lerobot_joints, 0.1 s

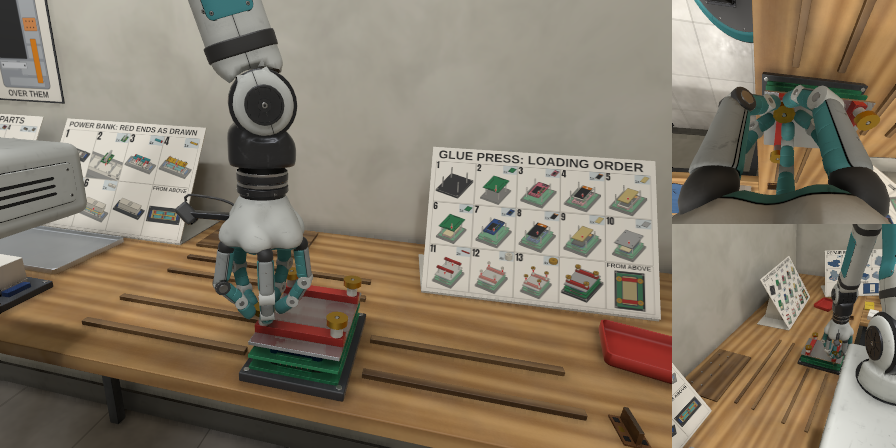R joints 62 22 139 0 19 -15, 218 -300 96, 0 0 -100, 67 -74 0, 25, tips 0 -21 146, 17 -12 145, 14 14 146, -7 19 145, -20 -5 146. Torso joints 737. Base. Camera -199 -474 361, 93 19 -32, 21 -98 4
{"j1.pos": 62.3, "j2.pos": 22.0, "j3.pos": 138.7, "j4.pos": 0.2, "j5.pos": 19.2, "j6.pos": -14.6, "grip.pos": 16, "thumb_x.pos": 0.0, "thumb_y.pos": -20.6, "thumb_z.pos": 145.9, "index_x.pos": 17.4, "index_y.pos": -12.3, "index_z.pos": 145.4, "middle_x.pos": 14.3, "middle_y.pos": 14.5, "middle_z.pos": 146.0, "ring_x.pos": -6.9, "ring_y.pos": 19.1, "ring_z.pos": 145.1, "little_x.pos": -20.1, "little_y.pos": -4.7, "little_z.pos": 146.1, "t1.pos": 736.8, "forward.pos": 0.0, "left.pos": 0.0, "turn_left.pos": 0.0}

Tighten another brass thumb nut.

{"j1.pos": 62.5, "j2.pos": 19.5, "j3.pos": 138.5, "j4.pos": 0.2, "j5.pos": 21.9, "j6.pos": -22.5, "grip.pos": 17, "thumb_x.pos": 0.0, "thumb_y.pos": -22.5, "thumb_z.pos": 145.0, "index_x.pos": 18.9, "index_y.pos": -9.7, "index_z.pos": 144.4, "middle_x.pos": 13.7, "middle_y.pos": 16.4, "middle_z.pos": 144.9, "ring_x.pos": -9.3, "ring_y.pos": 20.3, "ring_z.pos": 144.2, "little_x.pos": -22.1, "little_y.pos": -6.6, "little_z.pos": 145.0, "t1.pos": 736.9, "forward.pos": 0.0, "left.pos": 0.0, "turn_left.pos": 0.0}
